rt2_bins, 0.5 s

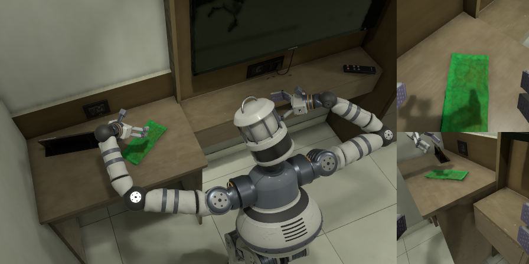R 344 -153 221, 46 82 -36, 84 -53 -13, 120. L 512 406 165, 50 -53 -69, -73 -68 0, 120. Camera -494 500 1462, 55 -21 -81, -37 -93 -1

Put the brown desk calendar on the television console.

0 128 128 128 128 128 128 0 138 152 127 116 117 192 0
